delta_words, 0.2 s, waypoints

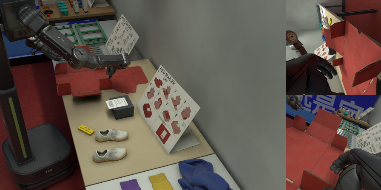R -173 1138 1706, -35 93 -10, -27 0 96, 38, tips 13 14 105, 18 65 105, 3 65 105, -11 65 102, -23 67 91. L -522 1115 1860, 76 57 30, -42 9 90, 38, tips 13 -14 105, 18 -64 105, 4 -65 106, -11 -65 102, -23 -67 92. Base. Camera 1241, 2 60 80, 100 -4 0

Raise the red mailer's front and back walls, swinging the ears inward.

R down 2 tipaway 0 open 1t500499500i500500500m500500500r500500500l500500500 L left 9 down 21 near 1 tipaway 6 cw 7 tipright 5 close 1t500500500i500500500m500500500r500500500l500500500 B500500500
